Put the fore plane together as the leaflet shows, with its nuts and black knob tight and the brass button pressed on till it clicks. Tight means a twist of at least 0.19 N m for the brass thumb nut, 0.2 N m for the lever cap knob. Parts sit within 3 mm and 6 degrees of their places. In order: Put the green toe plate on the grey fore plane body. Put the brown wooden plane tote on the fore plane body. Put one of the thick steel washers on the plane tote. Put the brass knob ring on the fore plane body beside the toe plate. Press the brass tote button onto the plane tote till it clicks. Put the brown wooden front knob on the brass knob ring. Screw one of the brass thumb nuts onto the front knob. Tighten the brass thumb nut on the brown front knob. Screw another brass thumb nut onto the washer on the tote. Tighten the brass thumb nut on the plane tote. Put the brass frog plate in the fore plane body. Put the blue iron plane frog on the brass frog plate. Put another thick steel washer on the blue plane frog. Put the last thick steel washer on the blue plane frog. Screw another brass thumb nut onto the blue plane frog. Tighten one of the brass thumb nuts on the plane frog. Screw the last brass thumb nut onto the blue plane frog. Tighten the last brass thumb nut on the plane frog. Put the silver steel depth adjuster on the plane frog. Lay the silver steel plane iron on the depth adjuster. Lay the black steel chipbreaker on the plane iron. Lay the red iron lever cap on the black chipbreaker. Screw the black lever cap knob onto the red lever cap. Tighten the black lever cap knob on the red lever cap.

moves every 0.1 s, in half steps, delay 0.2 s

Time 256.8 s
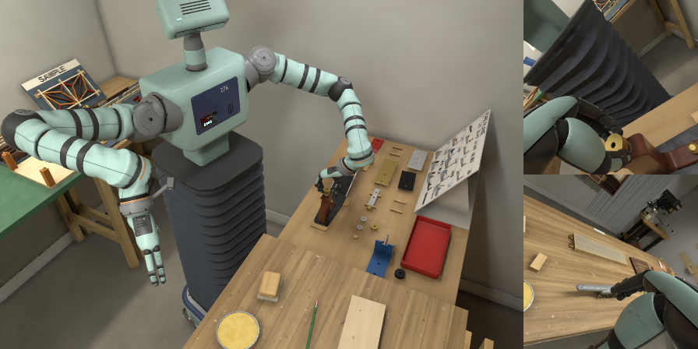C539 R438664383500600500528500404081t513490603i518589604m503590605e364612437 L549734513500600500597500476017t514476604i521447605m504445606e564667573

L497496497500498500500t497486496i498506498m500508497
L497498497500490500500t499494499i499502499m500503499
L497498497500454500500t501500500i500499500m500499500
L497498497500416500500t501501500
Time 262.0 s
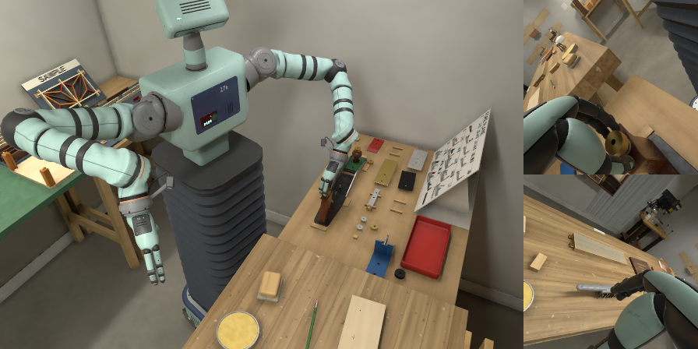C539 R438663383501600500528500404081t513490603i518589604m503590605e363612437 L549734513500600502528498596031t513483605i520439605m505439605e562660600

L498496499499396498500
L502496499497392497500
L502496501499392496500
L502496501499392496500
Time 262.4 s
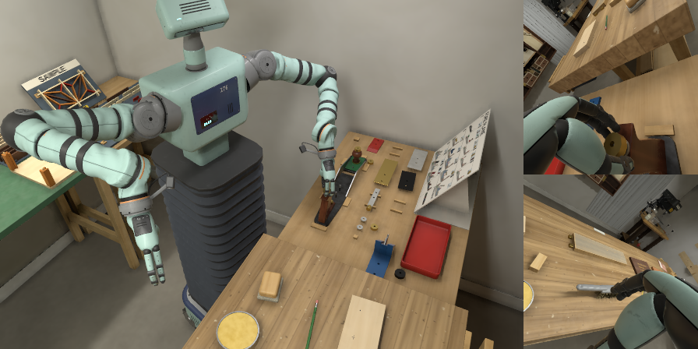C539 R438663383501600500528500404081t513490603i518589604m503590605e363612437 L548734513498600501461499592031t513483605i520439605m505439605e553676606

L502496499501392496500
L500498500501394496500
L500498500501394496500t500495500i500505500m500504500
L500496500503394497500t500494500
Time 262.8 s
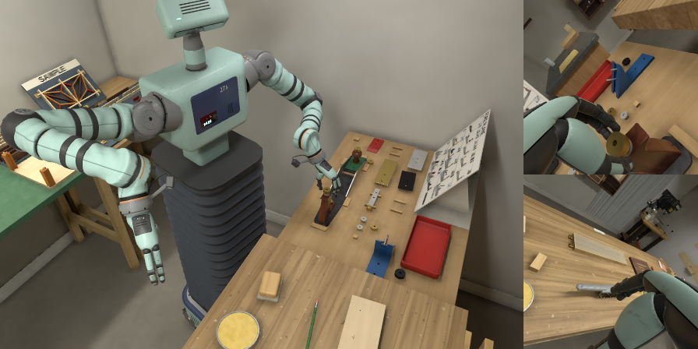C539 R438664383500600500528500404081t513490603i518589604m503590605e363612437 L549734513498600498403499525031t513483605i520439605m505439605e537700595

L497498503505410497500i500505500m500504500
L495500505505448497500i500505500m500504500
L499498502503498497500t500501500i500501500m500502500
L501498502501554496500t501495499i499504499m500502499
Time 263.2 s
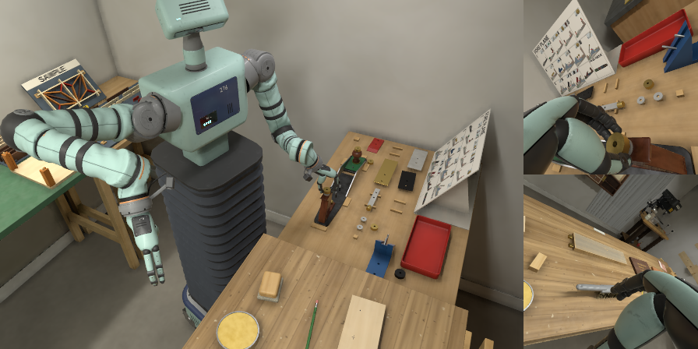C539 R438664383501600500528500404081t513490603i518589604m503590605e363612437 L549734513499600499404499473022t513478605i521443606m505443605e510716575

L501498504501594498500t501488497i498507498m500505498e649428605
L500498506502606501500t502482495i498508498m500508497
L501498504501606502500t500483495i499507498m500508497
L499498504501608502500i499508498
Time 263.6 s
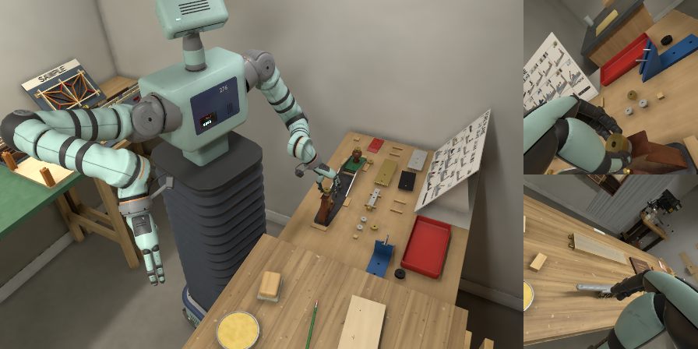C539 R438663384501600500528500404081t513490603i518589604m503590605e363612437 L549734513501600500408500540018t515476604i520445605m505444605e535702594

L499498504499608502500t497485495e578376555
L501498502499608502500
L501498502499608502500
L501498502499606502500
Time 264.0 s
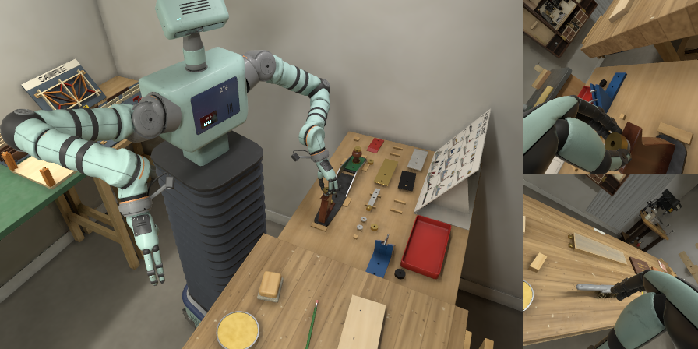C539 R438663383501600500528500404081t513490603i518589604m503590605e363612437 L548734513500600501467499594018t513475604i520446605m505444605e553676605

L501496502499602502500
L506496502499594502500
L506496500500590500500
L504496499500594500500
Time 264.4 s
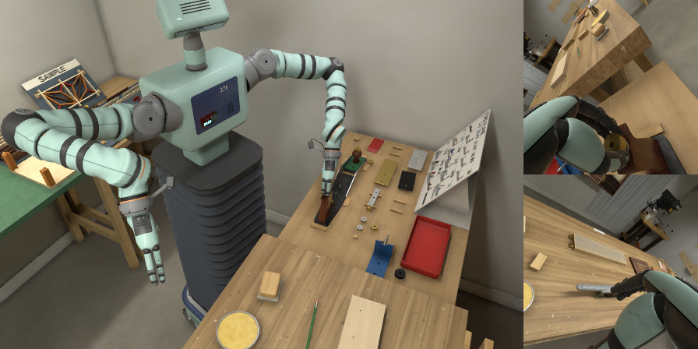C539 R438664383500600500528500404081t513490603i518589604m503590605e363612437 L549734513500600501540499592017t513475604i520446605m505443605e563658600

L501496498499604502500
L499496498499608504500
L499496498499610502500
L497496497500610500500
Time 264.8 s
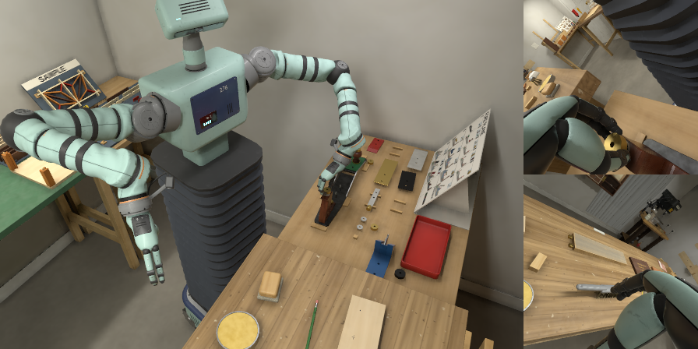C539 R438663384500600500528500404081t513490603i518589604m503590605e363612437 L549734514500600500592500538017t513475604i520446605m505443605e565661588

L495496496500606500500e502504405
L495494496500572500500
L494494498500530500500
hold
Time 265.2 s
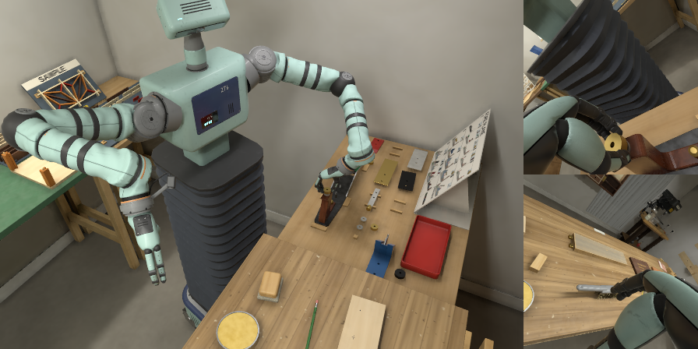C539 R438664383500600500528500404081t513490603i518589604m503590605e363612437 L550734513500600500597500478018t514476604i520447605m505444605e566662572

Lt497485495i499505498
Lt498487496m500506498
L494496498t499494498i500502499m500502499
L494496498500496500500t501500500i500499500m500499500
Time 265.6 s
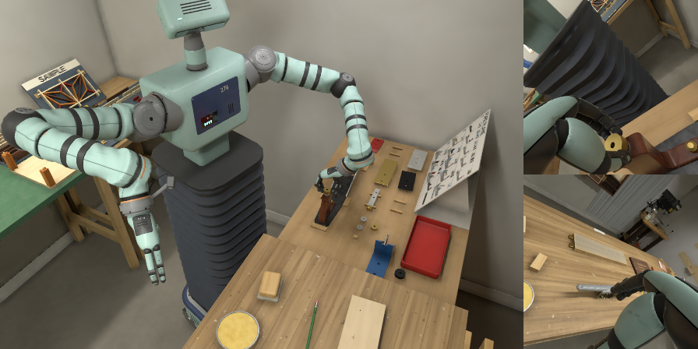C539 R438663384500600500528500404081t513490603i518589604m503590605e363612437 L550734513500600500597500477018t513476604i520447605m505444605e566662571

L494496498500466500500t501501500
L494496498500432500500t500501500i500498500m500498500
L498498501500414500500t500501500i500497500m500497500
L499498502500410500500t500502500i500496500m500496500
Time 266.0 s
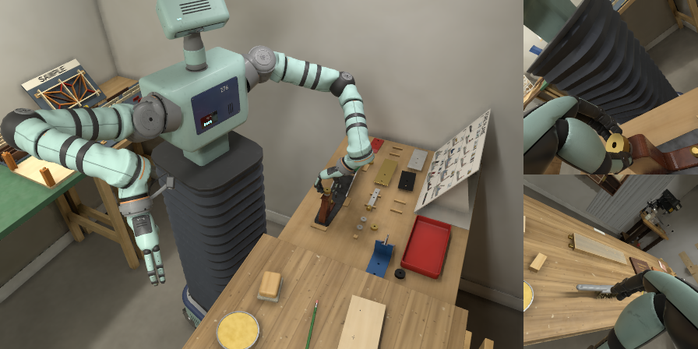C539 R438664383501600500528500404081t513490603i518589604m503590605e363612437 L549734513500600501599500512023t513480605i520445605m505443605e566662577

L499498504499410502500m500498500
L499498502498408499500t501502499e495478563
L499498502498408499500t500501500i500497500
L499498502498408499500t499498500i500501500
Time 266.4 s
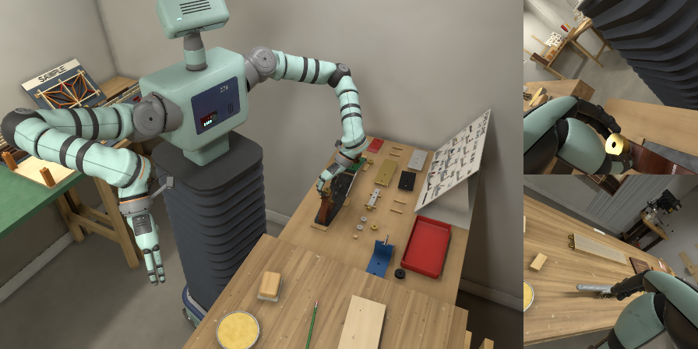C539 R438663384501600500528500404081t513490603i518589604m503590605e363612437 L549734513501600501567499574028t514482604i520441605m505440605e565659592

L498498501498412499500t499496500i500504500m500504500e491490539
L494496500498416499500t499495500e477534543
L496496501498438499500t500495500i500504500
L502496501496468499500t500496500i500504500m500499500
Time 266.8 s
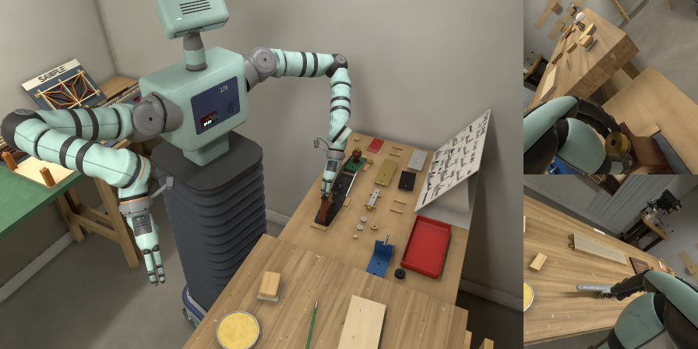C539 R438664383501600500528500404081t513490603i518589604m503590605e363612437 L549734513499600501510499600022t513478604i520444605m505442605e562659601

L499498502498512499500t500501500i500505500
L499500502501556498500t500497499i499501499m500502499
L504500501501580498500t501490497i499504498m500506498e522466458
L504496499500590500500t501484495i499506497m500509497
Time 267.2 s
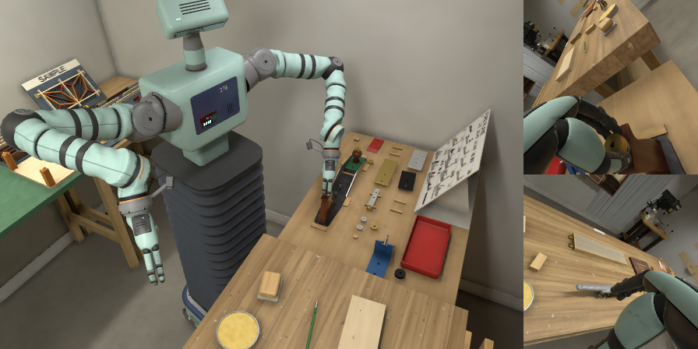C539 R438663384501600500528500404081t513490603i518589604m503590605e363612437 L549734513500600501529499596020t513477604i520446605m505442605e563658600

L502496501499594502500t501484495i499509498m500508498
L500496500499596502500t499485495
L498494499499596502500
L498494499500596500500
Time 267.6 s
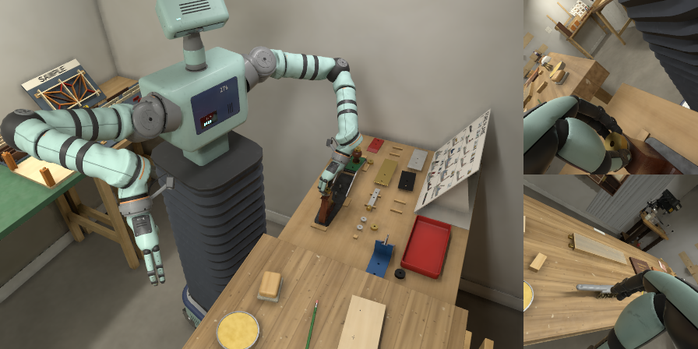C539 R438664383500600500528500404081t513490603i518589604m503590605e363612437 L549734513500600500579500561018t514475604i520446605m505444605e565659591

L497496497500598500500
L496496499500596500500
L496494499500578500500
L496494499500540500500
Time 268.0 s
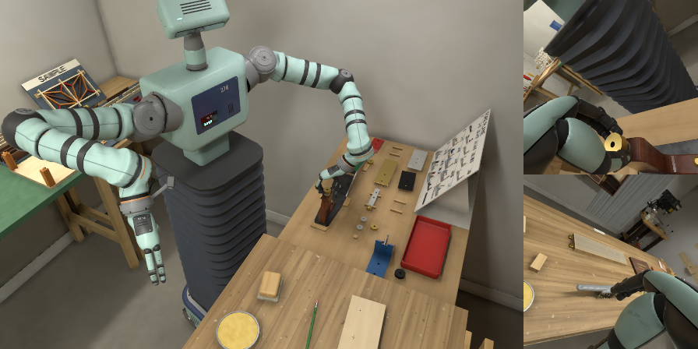C539 R438663383500600500528500404081t513490603i518589604m503590605e363612437 L549734513500600500600500494018t514476604i520447605m505444605e566663575

hold
hold
Lt499491498i499504499m500503499
L494496498500492500500t500499500i500501500m500501500
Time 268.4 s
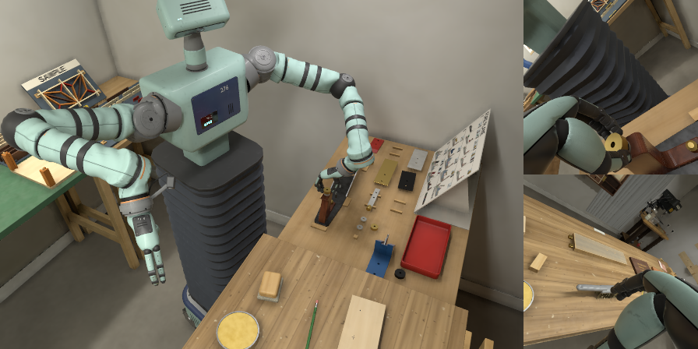C539 R438663383500600500528500404081t513490603i518589604m503590605e363612437 L549734513500600500597500477018t514476604i520447605m505444605e566663571

L494496498500454500500t500501500i500499500m500499500e503492532
L496496499500414500500t500501500i500498500m500498500
L498498501500398500500t500501500i500497500m500497500
L499498504500394500500t500501500i500497500m500497500
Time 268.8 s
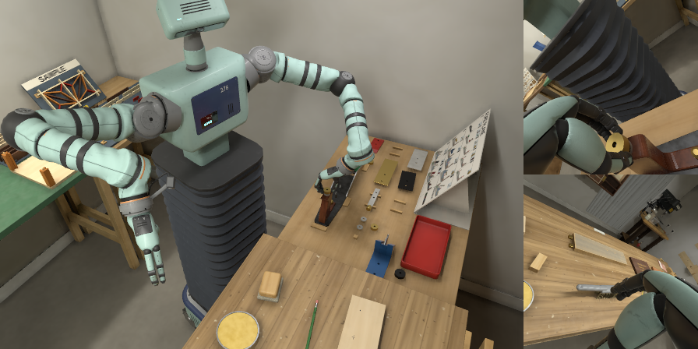C539 R438664383501600500528500404081t513490603i518589604m503590605e363612437 L549734513500600500599500511022t514479605i521445606m505443605e566662579

L499498504498394499500t501502499i500496500m500497500
L499498504498396499500t499498500i499504500m500503500
L499496504498404499500t499499500i499506500
L498496501498412499500t499500500
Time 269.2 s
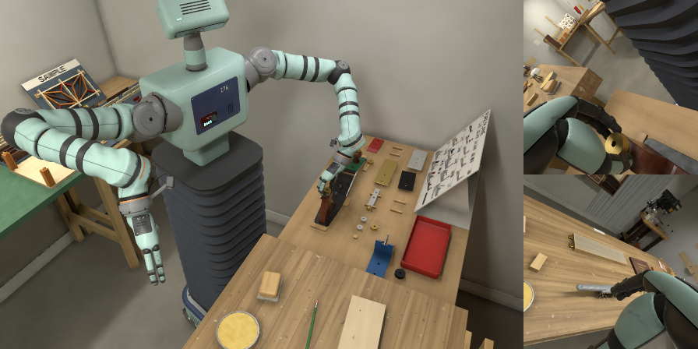C539 R438663384501600500528500404081t513490603i518589604m503590605e363612437 L549734513501600501561498579027t514481604i520442606m505441605e564658594

L498496499498432501500t500497499i499502499m500501499e484518533
L499496502496466501500t500490498i499505498m500503499
L501498504498510499500t501482495i499507497m499506497
L501500504501552498500t501485496
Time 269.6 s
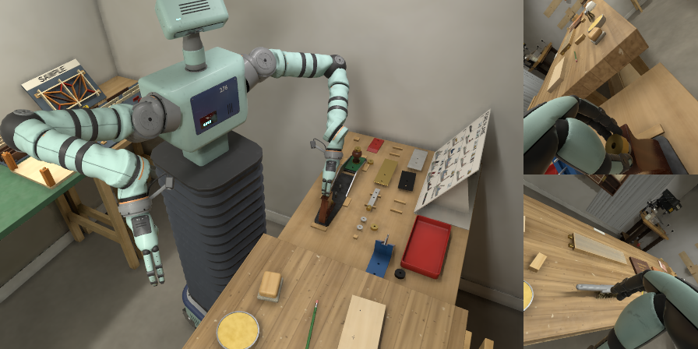C539 R438664383501600500528500404081t513490603i518589604m503590605e363612437 L549734513500600500517500599021t513478604i520446605m506443605e562659601

L503500503501578498500
L502498501500596500500t501486495i499509497m500507497
L500496500499606502500t500485495i498511496m500509497
L500496500499610502500t499483494
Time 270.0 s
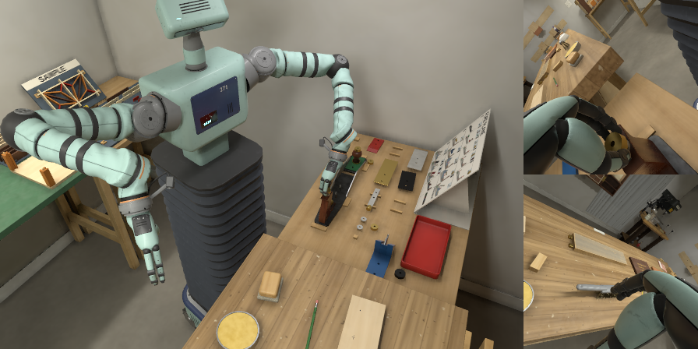C539 R438664383501600500528500404081t513490603i518589604m503590605e363612437 L549734513501600501572499569018t515475604i520446605m505444604e565657594

L498496499499610502500t499481493i498512496m500509497
L498496499500610500500
L496496499501602498500
L496496499502564499500
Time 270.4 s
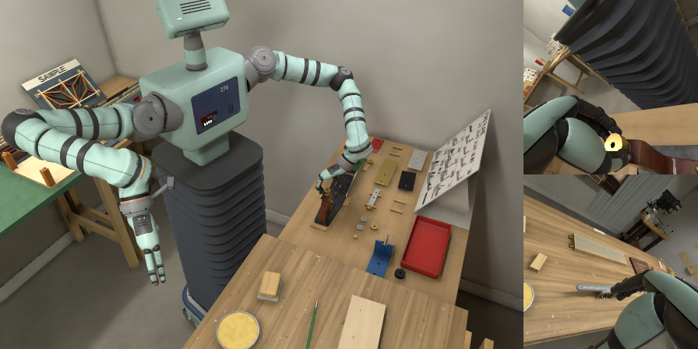C539 R438663383500600500528500404081t513490603i518589604m503590605e363612437 L549734513500600499600500504017t515476604i519447605m505445604e566662578

L496496499502524501500
Lt495480493
hold
Lt495485495i499509497m500505498
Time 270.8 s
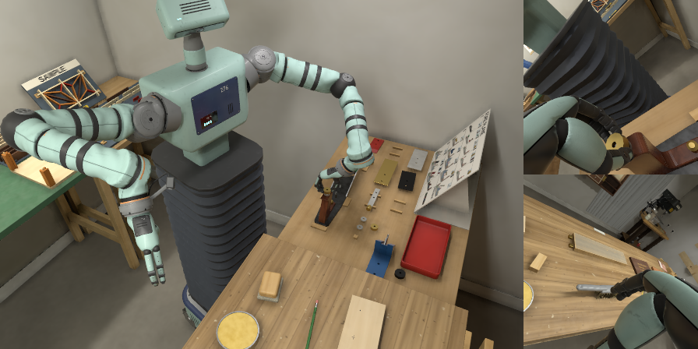C539 R438663383500600500528500404081t513490603i518589604m503590605e363612437 L549734513500600500597500476017t518476604i519447605m505446604e566662571

L496496499500500500500t498495499i500503500m500502500
L496496499500498500500t500501500i500499500m500499500
L498496501500496500500t500501500i500499500m500499500
L498498501500490500500t500501500i500498500m500498500
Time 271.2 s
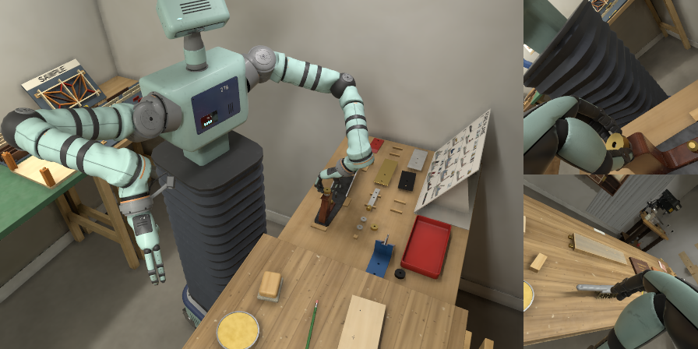C539 R438663383500600500528500404081t513490603i518589604m503590605e363612437 L549734513500600500598500478020t518478604i520445605m504445604e566662571

L498498501500456500500t499502500i500498500m500497500
L498498501500420500500t499503500i500496500m500497500e502494559
L499498504500406500500i500497500
L500498506498402499500t495500500i500503500m501501501
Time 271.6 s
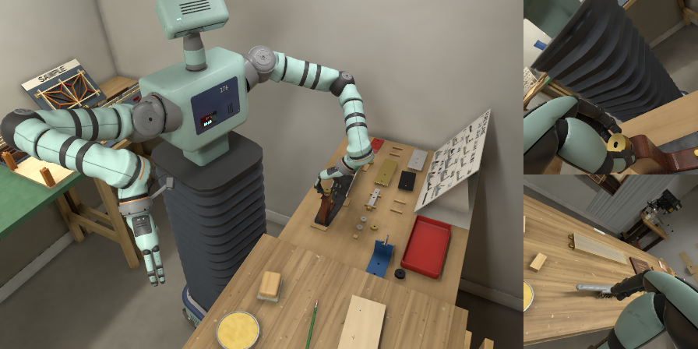C539 R438664383501600500528500404081t513490603i518589604m503590605e363612437 L549734512500600501599500510025t518480604i520443605m504443604e566662578

L501498504498400499500t495500500m501503501
L499498502498408499500
L499496502498442501500i500505500m500505500
L499496502498478501500t500497500i500501500m500501500
